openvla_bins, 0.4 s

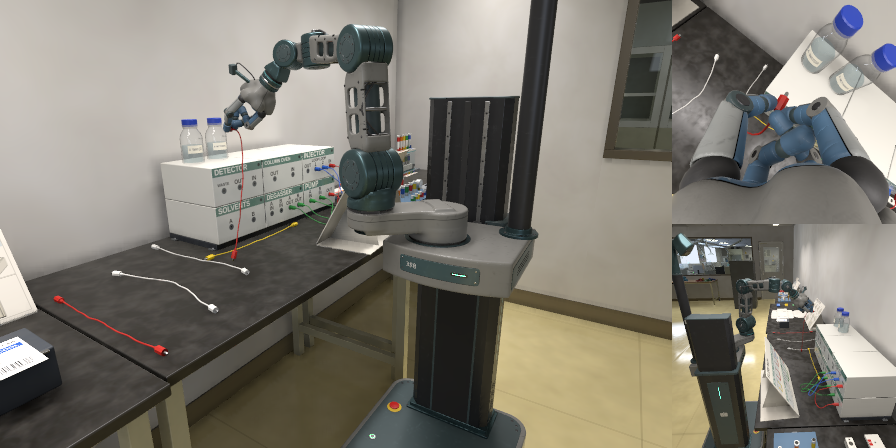R -290 -277 1216, -65 64 42, 55 0 84, 0, tips 0 -26 160, 5 0 152, 0 -12 139, 23 0 98. Base. Camera 1250, -2 -96 -29

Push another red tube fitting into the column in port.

142 129 154 128 128 128 0 128 128 128 128 128 128 128 128 128 128 128 128 128 128 128
